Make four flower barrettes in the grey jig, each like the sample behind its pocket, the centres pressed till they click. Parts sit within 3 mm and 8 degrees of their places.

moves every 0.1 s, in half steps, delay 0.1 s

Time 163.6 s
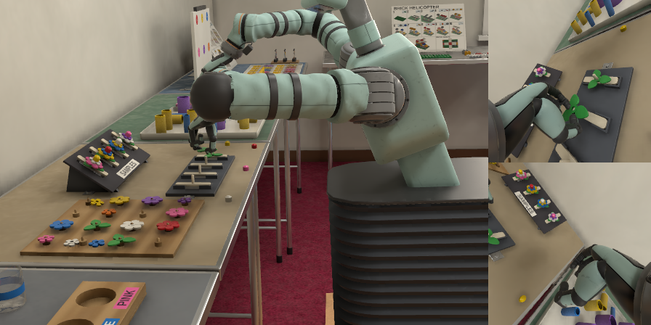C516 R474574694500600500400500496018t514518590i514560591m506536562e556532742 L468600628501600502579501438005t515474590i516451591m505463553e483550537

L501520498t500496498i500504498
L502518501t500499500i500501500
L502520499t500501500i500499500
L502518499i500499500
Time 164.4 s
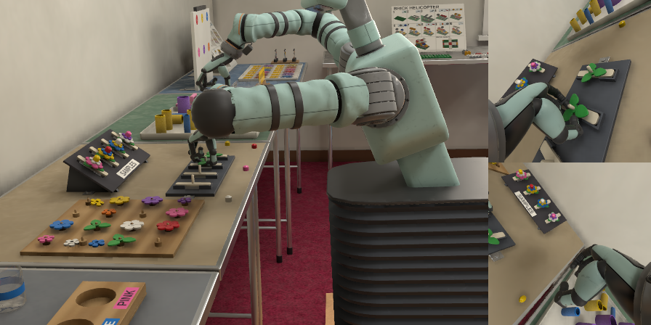C516 R474574694500600500400500496018t514518590i514560591m506536562e556532742 L468607628502600507579503438009t515477590i515448591m505463553e484557536

Lt500502500i499492500m500501506
Lt500499500i500498500m500501506
Lm500500504
L501496498m500500503
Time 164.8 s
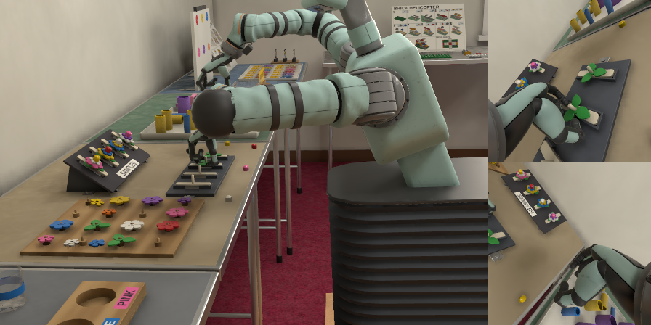C516 R474574694500600500400500496018t514518590i514560591m506536562e556532742 L468607628502600507579503438017t514481590i514440591m505464559e484557536

L501488498
L502478499
L503472497t500501500
L496474484
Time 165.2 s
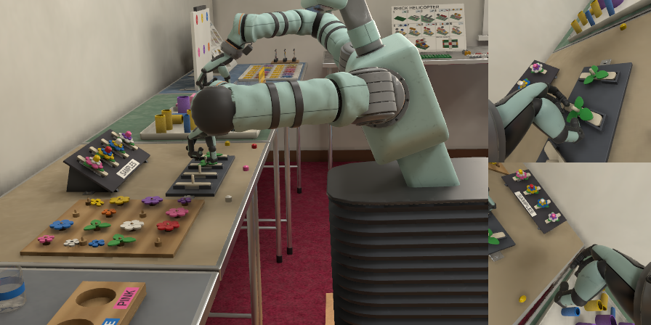C516 R474574694500600500400500496018t514518590i514560591m506536562e556532742 L467605628502600507579503439015t514480590i514441591m505464562e484555535

L486476467
L474482443
L465492424500502500500
L459498408498502501500
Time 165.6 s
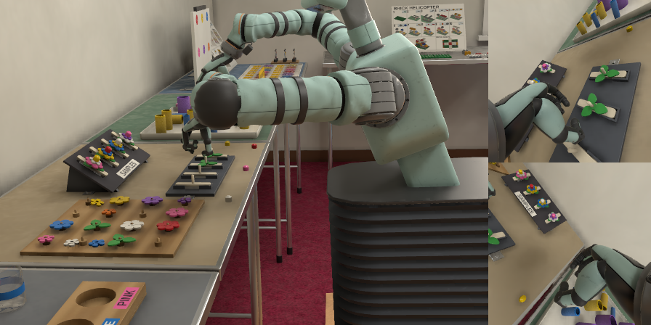C516 R474574694500600500400500496018t514518590i514560591m506536562e556532742 L464599620502600507579503439016t514481590i514441591m505464562e486551528

L454500398
L452502395498502499500
L452502395496502501500
L452502395
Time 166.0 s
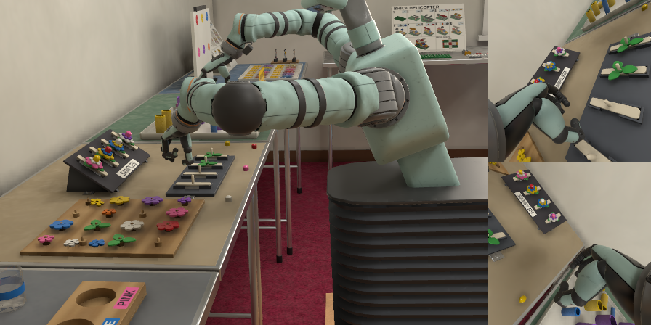C516 R474574694500600500400500496018t514518590i514560591m506536562e556532742 L454599599502600506578502437016t514481590i514441591m505464562e496550511

L452500395
L452500395498500501500
L452502395496502501500e527490476
L452502395
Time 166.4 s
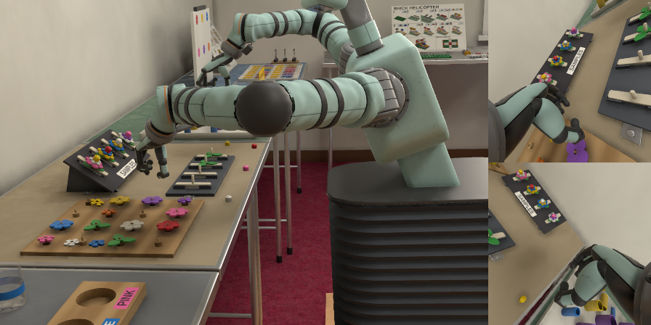C516 R474574694500600500400500496018t514518590i514560591m506536562e556532742 L443599575501600504578502437016t514481590i514441591m505464562e506549501

L452502395498502501500
L452504395496502501500
L452504397
L456506405498500501500
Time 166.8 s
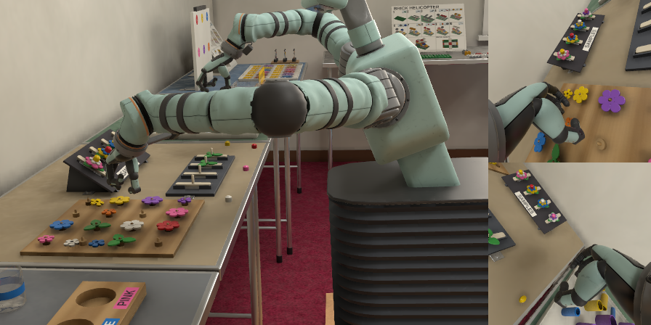C516 R474574694500600500400500496018t514518590i514560591m506536562e556532742 L431599552501600502576500435016t514481590i514441591m505464562e510548497

L463506415497500503500
L473508434
L481510455496500501500
L491504479
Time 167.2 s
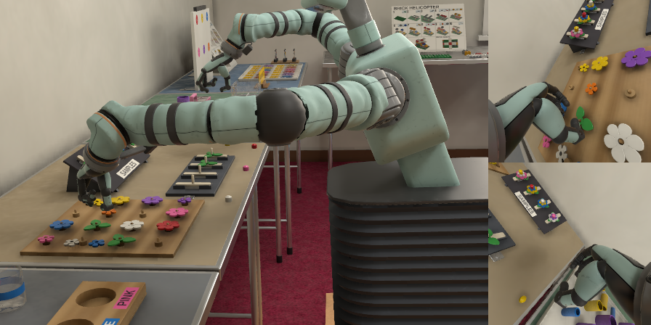C516 R474574694500600500400500496018t514518590i514560591m506536562e556532742 L423600533501600501576500435016t514481590i514441591m505464562e510552497

L499502496
hold
hold
hold
hold
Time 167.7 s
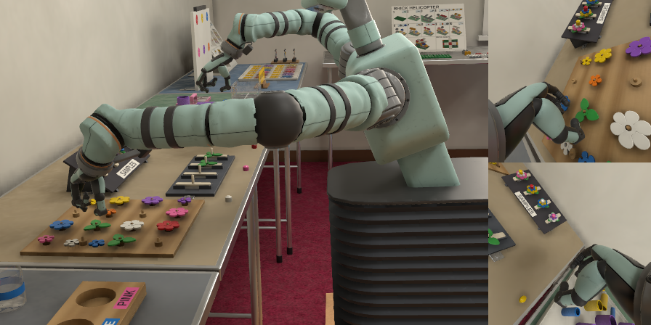C516 R474574694500600500400500496018t514518590i514560591m506536562e556532742 L421601530500600500576499435016t514481590i514441591m505464562e509552498

L503500503
hold
L501500502
hold
hold
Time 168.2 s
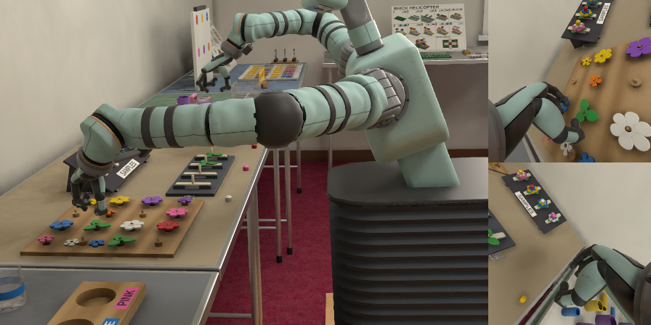C516 R474574694500600500400500496018t514518590i514560591m506536562e556532742 L421601530500600500576499435016t514481590i514441591m505464562e509552498

L501518502
L499536504
L499540502e490512507
L500534500t500497500i500502500
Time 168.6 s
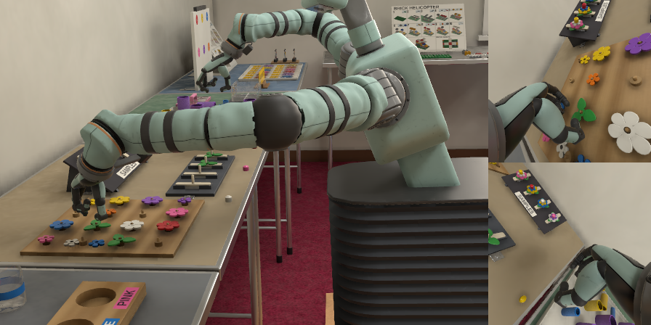C516 R474574694500600500400500496018t514518590i514560591m506536562e556532742 L421605531501600500576499435016t514481590i514441591m505464562e508554498

L500520500t500495500i500504500
L501506502
Li500504500
Li500504500
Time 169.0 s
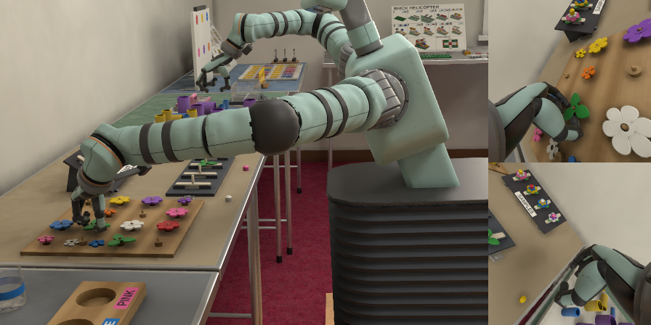C516 R473573694500600500400500496018t514518590i514560591m506536562e556533742 L420609531501600500576499435011t514477590i514444591m505464562e507555499

Lt500498500i500504501
Lt500502500
Lt500500499i500501499
Lt501497498i501503497m500500498
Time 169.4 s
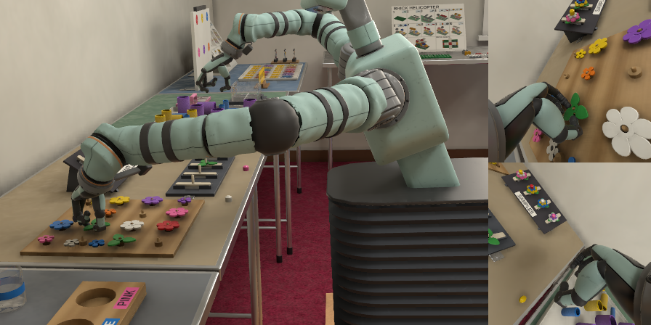C516 R473574694500600500400500496018t514518590i514560591m506536562e556533742 L420609531500600500576500435009t514476591i515447592m505464562e507555499

Lt501494498i501504497m500500497
L502500501
L502492501t501494499i501505499m500500497
L502482501
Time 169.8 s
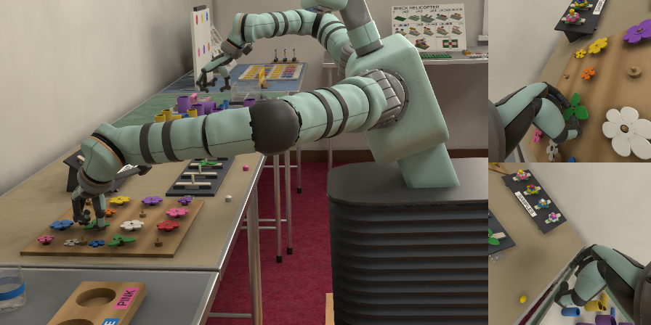C516 R474574694500600500400500496018t514518590i514560591m506536562e556533742 L420609531500600500576499435007t514475590i515448590m505464559e507555499

L502478501i501506498m500500497
L504476501
L511474513t500497499i500504499m500500497
L517472528t500498499i500501500m500499498
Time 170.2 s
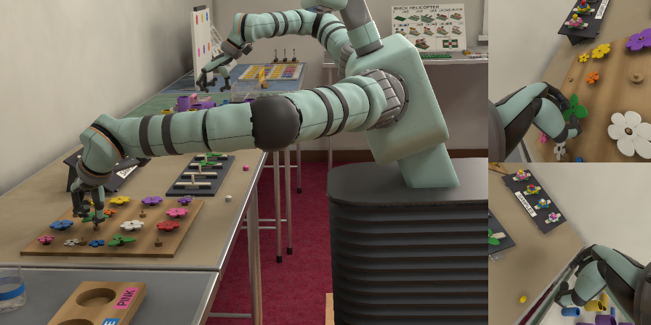C516 R474574694500600500400500496018t514518590i514560591m506536562e556533742 L420605531500600500576500435005t515474590i516449591m505464556e508554498

L529478545i500502499m500499499
L539486561t500497499
L544492573t500496498i500504498
L548498580500498500500i501504498m500499499
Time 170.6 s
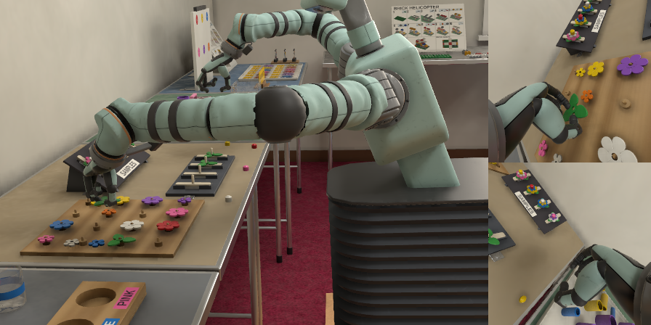C516 R474574694500600500400500496018t514518590i514560591m506536562e556533742 L426600541500600499576500435006t514475590i515449591m505463554e510550497

L549500584t501495498i501505498
L549502584t501495498e489486511
L550502582502498499500e486490513
L552500583t501494498i501505498m500500499
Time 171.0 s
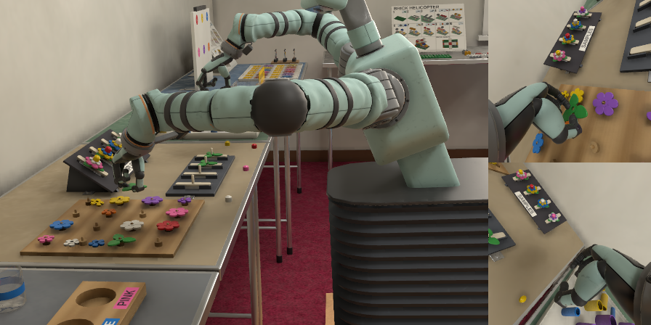C516 R474574694500600500400500496018t514518590i514560591m506536562e556532742 L436599559500600499577500436006t514474590i515450591m505462553e510547497

L552502583
L549502584
L550502582500498500500
L550500582
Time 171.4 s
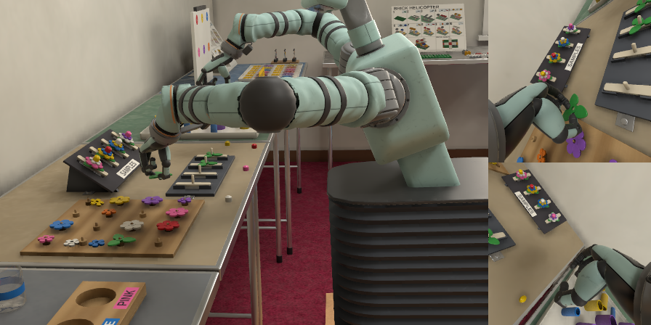C516 R474574694500600500400500496018t514518590i514560591m506536562e556532742 L447599578500600500578500437005t515474590i516450591m505462553e505547501

L550500582
L550502582502500499500
L546502575502498499500
L540500565
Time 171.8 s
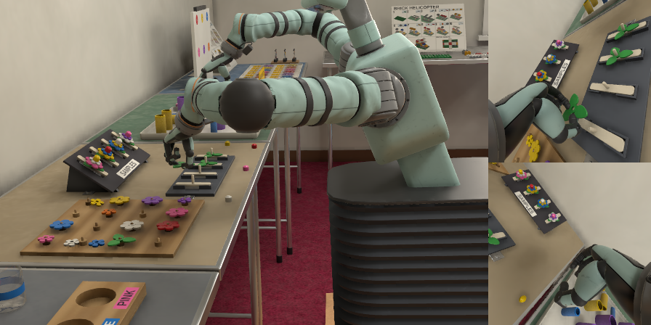C516 R474574694500600500400500496018t514518590i514560591m506536562e556532742 L458599596500600500578500438005t515473590i516450591m505462552e497549510

L532502550
L522502533e482492534
L512502516t501496499e491492518
L505500504t500498500i500503499
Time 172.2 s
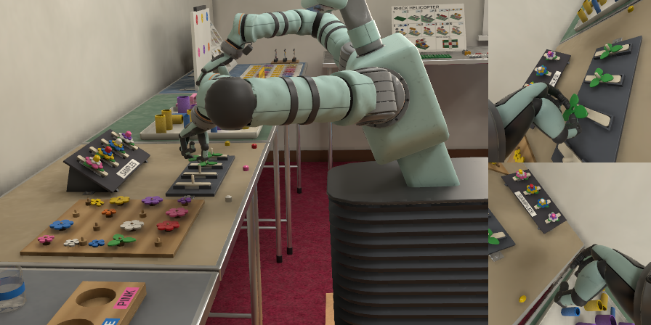C516 R473574694500600500400500496018t514518590i514560591m506536562e556532742 L465599608500600500579500439005t515473590i516450591m505462552e491549519

Lm500501502
hold
Lm500501503
Lt501497499m500500502
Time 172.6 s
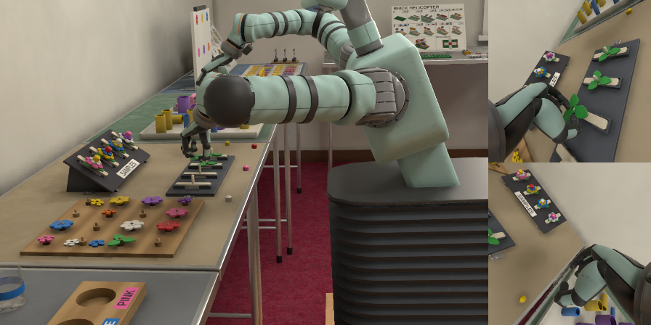C516 R474574694500600500400500496018t514518590i514560591m506536562e556532742 L465599609500600500579500439006t514474591i515449591m505463554e490548520

L501502496
hold
hold
hold
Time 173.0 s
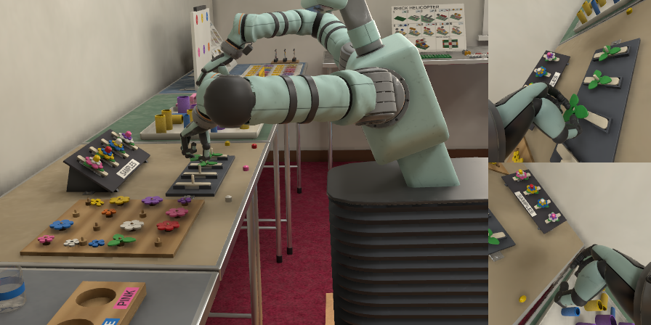C516 R474574694500600500400500496018t514518590i514560591m506536562e556532742 L465599608500600500579500439006t515475591i515449591m505463556e491548520

L502512499499502502500
L503522497501502502500
L501524498501502502500
L501520498t500497499i500502499
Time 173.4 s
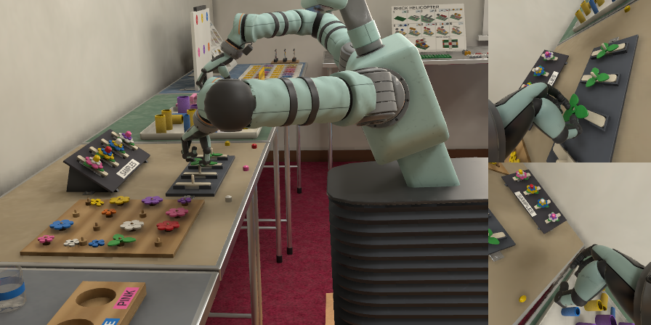C516 R474574694500600500400500496018t514518590i514560591m506536562e556532742 L465602608499600501578501438006t515475591i515449591m505463556e491550519

L502520499t500499500i500501500
L502520499t500501500i500499500
L502516499t500502500i500499500
L500512500t500502500i500498500
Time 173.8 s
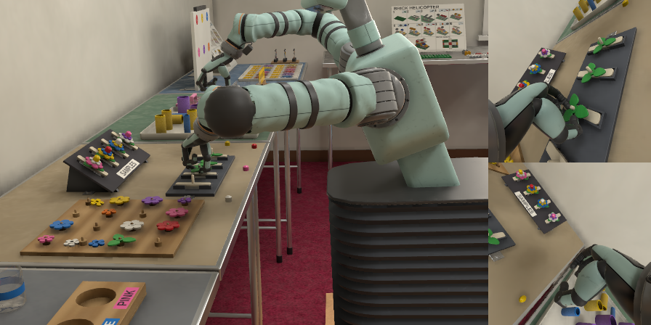C516 R474574694500600500400500496018t514518590i514560591m506536562e556532742 L465606608499600501578501437008t515476591i515448592m505463556e491553519

Lt500503500i500498500
L502502499t499505500i499494499m500500501
Lt500503500i499493500m500500503
Lm500500505
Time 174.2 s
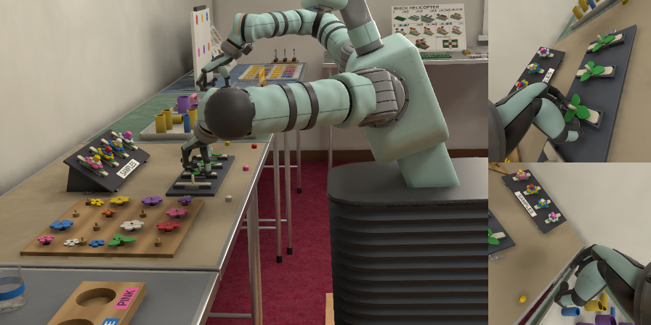C516 R474574694500600500400500496018t514518590i514560591m506536562e556532742 L465607608499600501578501437014t514480591i514444591m505463556e490554519

Li500498500
L502496499m500500503
L502488499i500501500
L502478501
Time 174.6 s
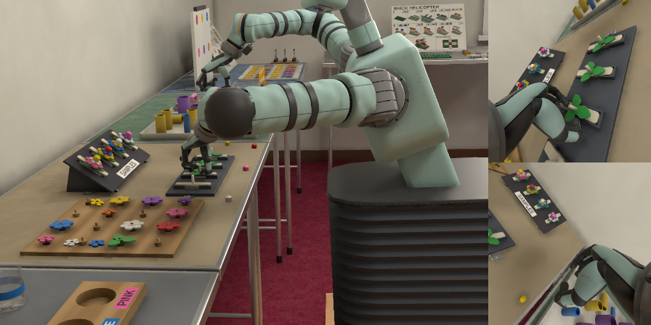C516 R474574694500600500400500496018t514518590i514560591m506536562e556532742 L465606608499600501578501437016t514480591i514441591m505463561e491554519

L501472498i500499500m500500501
L497474482i500499500
L492478462
L484484437
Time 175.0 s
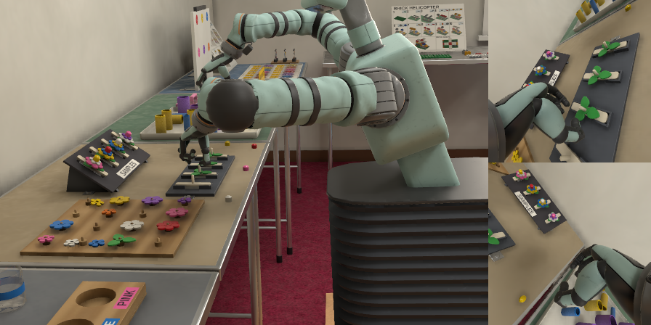C516 R474574694500600500400500496018t514518590i514560591m506536562e556532742 L464601606499600501578502437016t514480591i514440591m505463562e492550517

L477492413500498500500
L471498394
L468502383498498499500
L467502381
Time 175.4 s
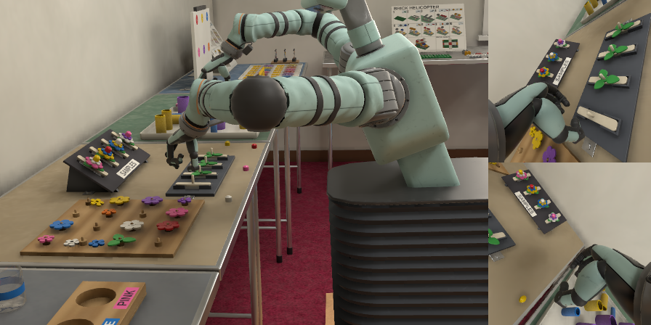C516 R474574694500600500400500496018t514518590i514560591m506536562e556532742 L458599585499600501578501438016t514480591i514440591m505463562e503547504

L467502381501498498500
L467502381
L467500381498498499500
L465500380
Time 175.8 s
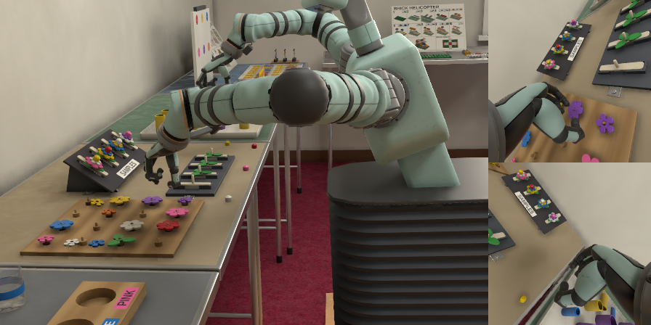C516 R474574694500600500400500496018t514518590i514560591m506536562e556532742 L450599559500600501579501439016t514480591i514440591m505463562e518543492

L467502381498498501500
L467504381
L466504383498498499500
L470506390
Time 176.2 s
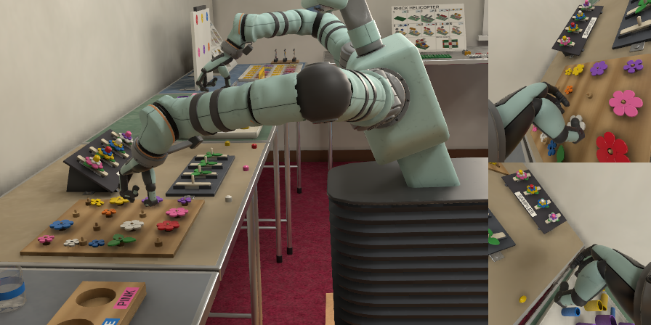C516 R474574694500600500400500496018t514518590i514560591m506536562e556532742 L442599532500600501580501440016t514480591i514440591m505463562e526541489

L475508404498498499500
L481508426e490502506
L487508451e488504505
L494504476
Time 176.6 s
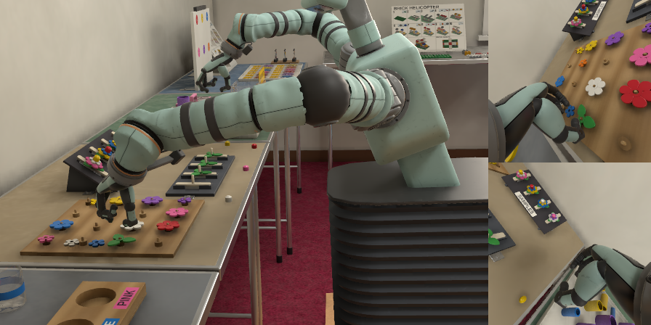C516 R473573694500600500400500496018t514518590i514560591m506536562e556532742 L437600512500600501581500441016t514480591i514440591m505463562e526542489

hold
hold
hold
L502500501
